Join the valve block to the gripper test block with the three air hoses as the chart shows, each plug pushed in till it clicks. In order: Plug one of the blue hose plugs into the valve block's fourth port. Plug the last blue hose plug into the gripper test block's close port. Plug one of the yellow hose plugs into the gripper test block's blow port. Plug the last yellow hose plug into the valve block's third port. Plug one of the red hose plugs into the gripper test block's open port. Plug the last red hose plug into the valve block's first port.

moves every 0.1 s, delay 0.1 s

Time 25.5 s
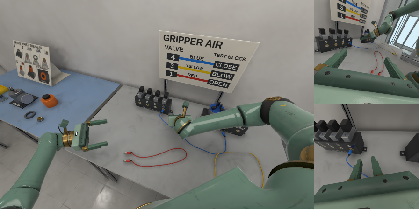C547 R532641358493562578600500509026e602571311 L444626326596507528528501404110e414600245

R523502491501489500500
R513502495501493500500
hold
hold
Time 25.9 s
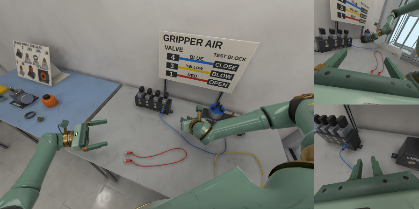C547 R540642356481560578597500523026e609566307 L444626326596507528528501404110e414600245

hold
R500499500
B496497498
B490492495
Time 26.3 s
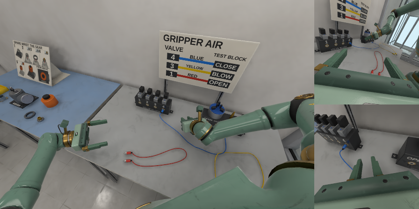C547 R540642356482560578597500523026e609566307 L444626326596507528528501404110e414600245

B484486491
B477481487
B472478484
B468475482
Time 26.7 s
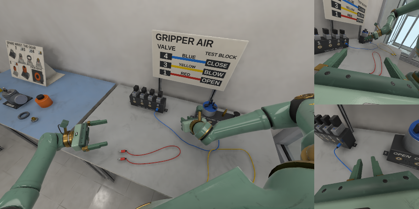C547 R540642356482560578597500523026e611566305 L444626326596507528528501404110e416600244

B466472481
B465472481
B466472482
B468474483
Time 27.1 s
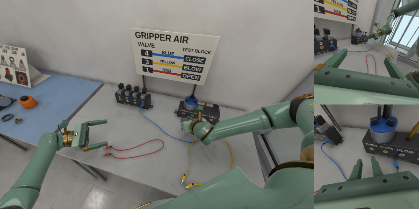C547 R540642356482560578597500523026e611566305 L444626326596508528528501404110e416600244

B472477484
B477482487
B483486491
B490492495
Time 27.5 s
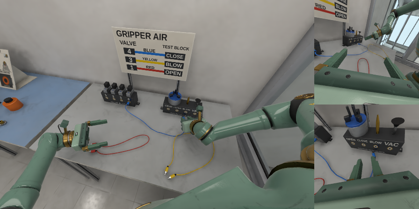C547 R540642356481560578597500523026e608566307 L444626326596508528528501404110e413600245

hold
hold
hold
hold
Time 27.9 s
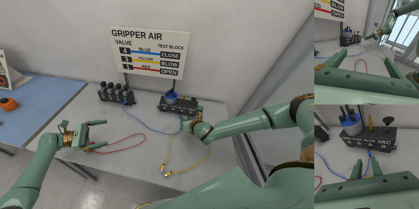C547 R540642356482560578597500523026e609566307 L444626326596507528528501404110e414600244

hold
R499509510500500500503
R497519522500500500496
R496525529501500500500
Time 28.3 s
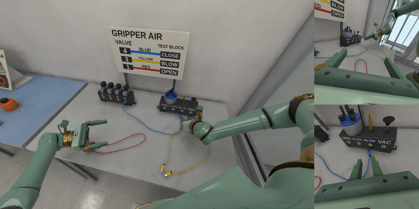C547 R540645359482560578597500523029e606568309 L444626326596508528528501404110e414600245

R496527531
R497523526
R498517519
R499509510
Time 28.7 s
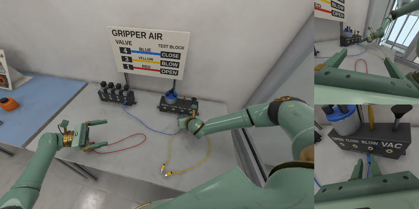C547 R538655371482559578597500523022e598574311 L444626326596508528528501404110e414600244

hold
hold
hold
hold
R500500500
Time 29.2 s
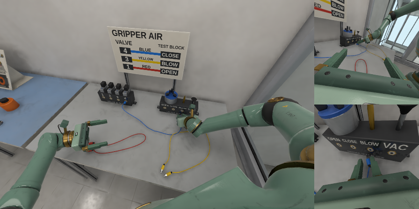C547 R538657372482560578597500523022e598574312 L444626326596508528528501404110e414600245

R501502501
R501503501501501500500
R500503501
R500503502
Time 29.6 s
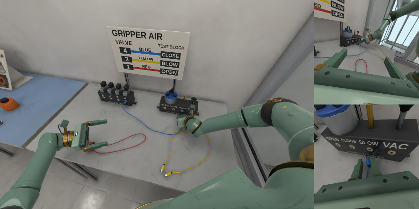C547 R538658373482559579598500522022e597575312 L444626326596508528528501404110e414600245

R500503502
R500504502
R500504502
R500503502
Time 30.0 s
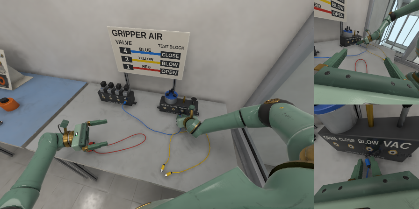C547 R538660374482559579598500522022e595576312 L444626326596508528528501404110e414600245

R501503501
R501505500
R500505499
R500505499
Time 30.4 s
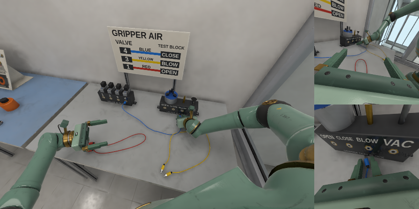C547 R538662374482559579598500522022e594577312 L444626326596508528528501404110e414600245

R500505500
R500500500
hold
hold
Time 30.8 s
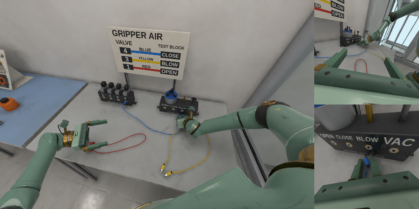C547 R538662374482559579598500522022e595577311 L444626326596508528528501404110e414600244

hold
hold
hold
R500500500500500500478
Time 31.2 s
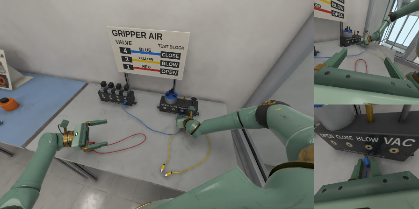C547 R538662374482559579598500522022e595577312 L444626326596507528528501404110e414600245

hold
hold
R501500500
hold
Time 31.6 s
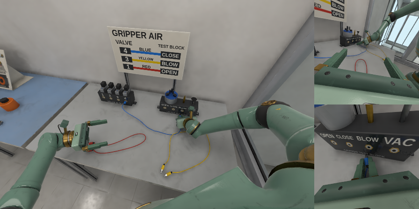C547 R538662374482559579598500522012e595577312 L444626326596507528528501404110e414600245

hold
R497495495500502500500
R493490491500505500500
R489488490499509500500
R487489492499514500500
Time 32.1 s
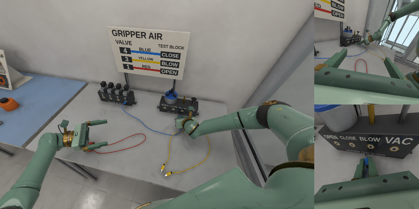C547 R536659371488559580599500515012e594578312 L444626326596508528528501404110e414600245

R485489495500516500500
R484490497500516500500
R484491499499517500500
R485492501499516500500
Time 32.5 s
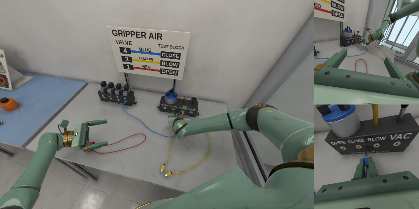C547 R529655370507560580600500491012e585583312 L444626326596508528528501404110e414600245

R487493504500512500500
R490494506500507500500
R495496504500503500500
R498498502
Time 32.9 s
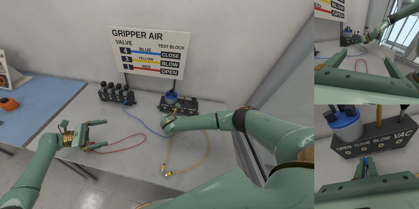C547 R525652372517561578598500479012e578586313 L444626326596507528528501404110e414600245

hold
hold
hold
hold
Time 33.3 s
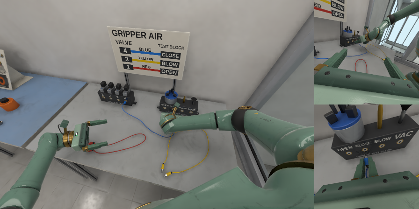C547 R525652372517561578598500479012e578586313 L444626326596507528528501404110e414600245

R501500503498500500500
R501500507497500501500
R501499508497500501500
R502499507
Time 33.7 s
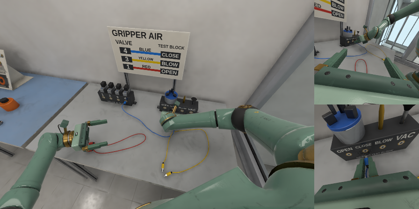C547 R525653375516563576598500479012e578585314 L444626326596507528528501404110e414600245

R502500506
R502500505
R501499506
R502499507
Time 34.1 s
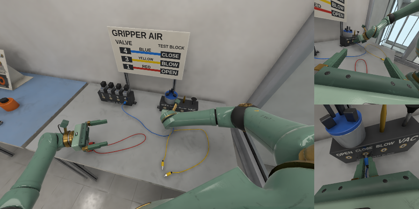C547 R526653377517564575598500479011e578584315 L444626326596507528528501404110e414600245

R502500508
R502500509
R502500510
R502500511
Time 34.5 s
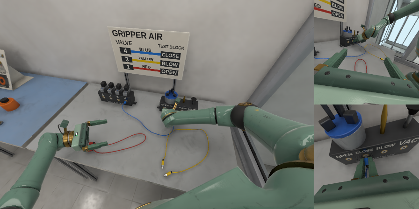C546 R526653379517564575598500479011e577584316 L444626326596507528528501404110e414600245

R502500509
hold
hold
hold
R501499503
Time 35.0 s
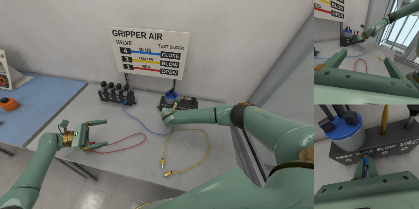C546 R526653380516564575598500479011e577583316 L444626326596507528528501404110e414600245

R500499499
R499499498
Re498498502
hold
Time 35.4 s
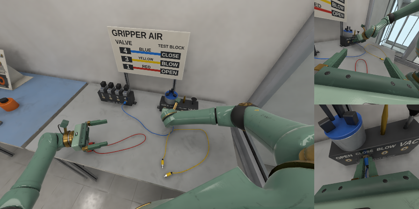C547 R526653379517564575598500479011e577584315 L444626326596508528528501404110e414600244

hold
R499499498500500500515
hold
hold
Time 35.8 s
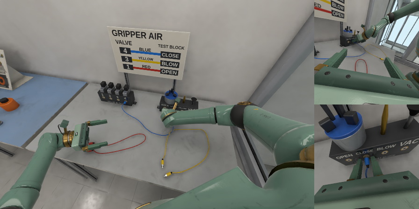C547 R526653378517564575598500479026e577583316 L444626326596507528528501404110e414600245

hold
hold
R500498499
R500496496
R498489489
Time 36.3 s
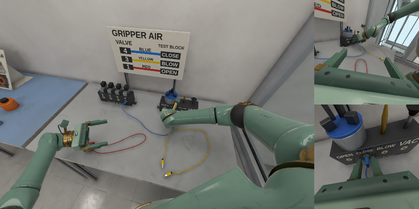C547 R526652378517564575598500479026e578583315 L444626326596507528528501404110e414600245

R496483483500499500500
R494484483500493500500
R494488486500486500500
R494491487500482500500
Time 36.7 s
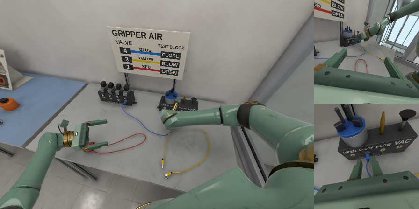C547 R524645371508564577599500489026e584581315 L444626326596507528528501404110e414600245

R494492488500481500500
R493493488500481500500
R493494487500481500500
R493495486500481500500
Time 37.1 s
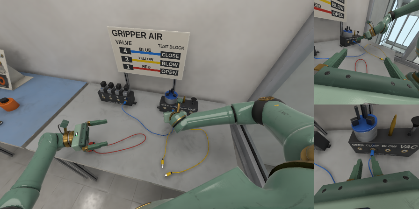C547 R521643365487564576598500517026e593575314 L444626326596507528528501404110e414600245

R493495486500481500500
R494497486500480500500
R494499485500480500500
R494499485500481500500
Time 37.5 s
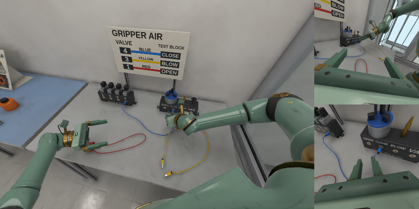C547 R518641359465563569589500545026e599570313 L444626326596507528528501404110e414600245

R493500484500481500500
R494503484500481500500
R494504485500481501500e507490500
R495504485499481501500e506490500
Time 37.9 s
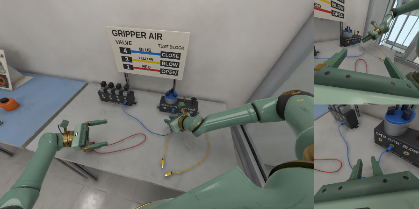C547 R515642352447563557573500568026e603566312 L444626326596507528528501404110e414600245

R495504484499481500500
R495504484500481500500
R494503484500481500500
R495503483500481500500
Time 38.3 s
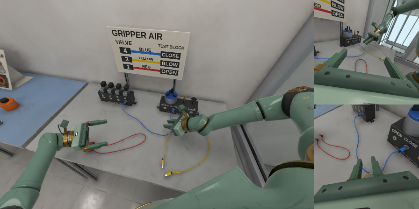C547 R513644345433563540551500586026e605563312 L444626326596507528528501404110e414600245

R495502483499481500500
R495502483499481500500
R495501483500481500500
R496501482500481500500
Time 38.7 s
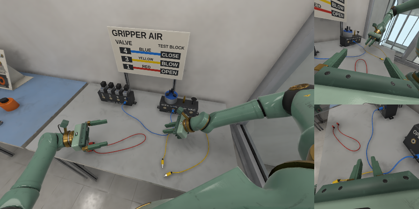C547 R511645338425563519524500597026e605562312 L444626326596507528528501404110e414600245

R496500482500481500500
R496500482500481500500
R496500483499481500500
R497499482499481500500
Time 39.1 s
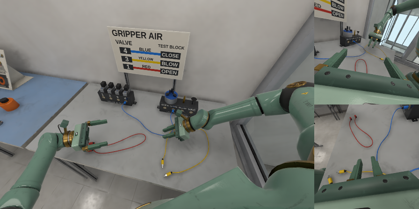C547 R510645330422563497496500600026e603561314 L444626326596507528528501404110e414600245

R497498482500481500500
R497498483500481500500
R498498483500481499500
R497499482500480500500
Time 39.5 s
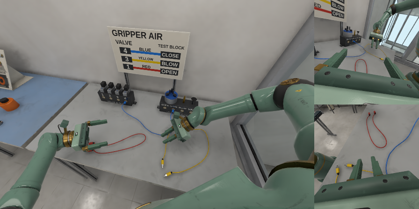C547 R509644322426563475468500595026e599560317 L444626326596508528528501404110e414600245

R498500483500481500500
R498502483499481500500e483499510
R498503483500481499500
R498505484500481500500
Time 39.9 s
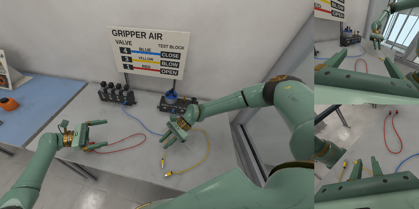C547 R508645315437563455442500582026e592560321 L444626326596508528528501404110e414600245

R499506485500481500500
R500508486500481500500
R500509487500481499500
R500510488500481499500
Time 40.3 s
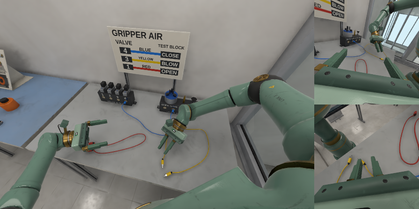C547 R508648309452563439421500562026e583562324 L444626326596508528528501404110e414600245

R501510489500481500500
R501511490500481500500
R501512491500482500500
R501514491500486499500
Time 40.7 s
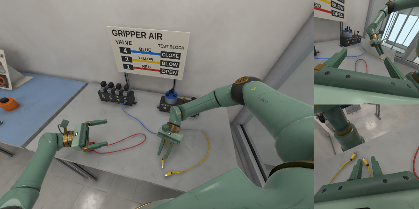C547 R508653305470562428407500538026e571566326 L444626326596508528528501404110e414600245

R500514492500490499500e484512497
R500508495
hold
R500500500501500500500
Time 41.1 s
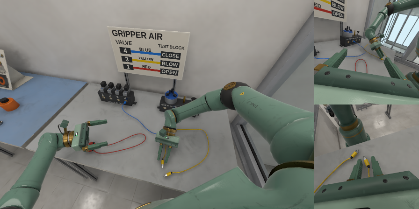C547 R509657303477562425404500529026e567570325 L444626326596507528528501404110e414600245

hold
hold
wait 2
R500500499
R500502498500499500500
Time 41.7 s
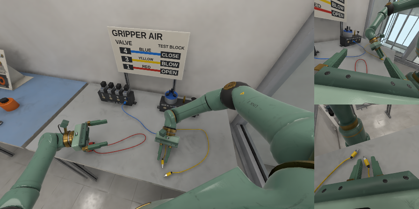C547 R508657303477563426404500529026e567569325 L444626326596507528528501404110e414600245

R500504497
R500504497500499500500
R501503498
R501503498500499500500
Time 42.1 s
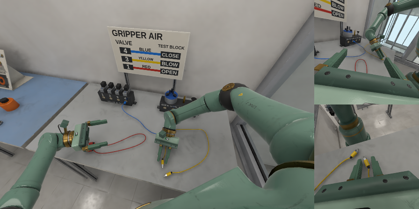C547 R508659302479563425404500528026e566571325 L444626326596507528528501404110e414600245

R501504497
R500504497500499500500
R500504498
R500504499
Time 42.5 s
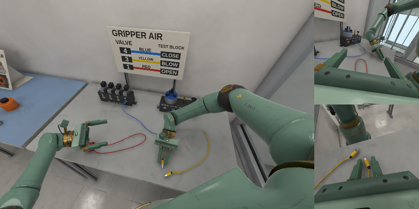C547 R509661301479563425404500526026e565572324 L444626326596507528528501404110e414600245

R500505499
R500505500
R500500500
hold
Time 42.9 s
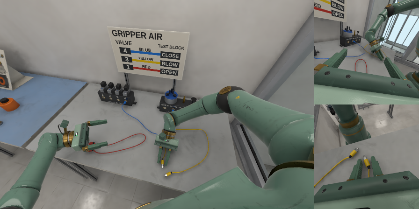C547 R509662301479562425404500526026e564573324 L444626326596507528528501404110e414600245

hold
hold
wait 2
R500500499500500500474
hold
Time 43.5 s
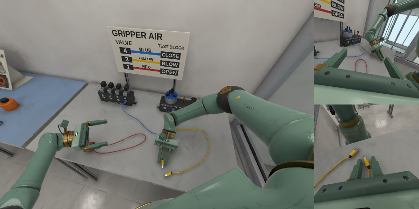C547 R509662301479563425404500526026e565573324 L444626326596507528528501404110e414600245

hold
hold
hold
hold
R501489500500501500500
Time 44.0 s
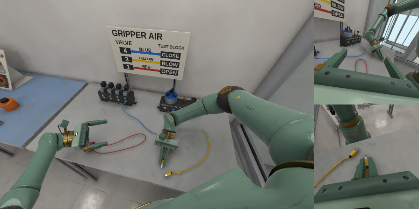C547 R509662301479563425404500526012e565573324 L444626326596507528528501404110e414600245

R501480502500503500500
R501480505500510500500
R500484505500516500500
R500487507500519500500
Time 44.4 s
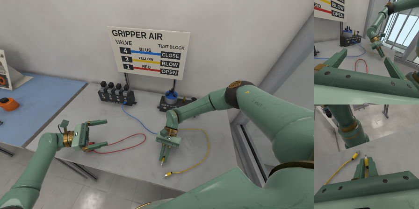C547 R509654302470563429408500539012e574567325 L444626326596507528528501404110e414600245

R501489509499520500500
R502490510499520500500
R503490510500520500500
R504492512500520500500
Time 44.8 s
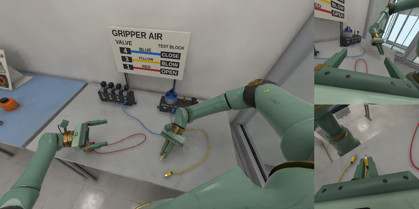C547 R509650307450563440424501565012e586565322 L444626326596507528528501404110e414600245

R504493513500520500500
R505494513500519500500
R505495513500519500500e520494491
R505496514500520500500e518495491
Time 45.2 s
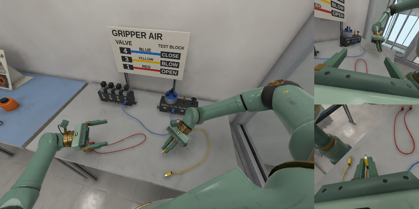C547 R511647313436563457446502584012e596563318 L444626326596507528528501404110e414600245

R506497515500520500500
R507498515500519500500
R506498515500519500500
R506498515500520500500
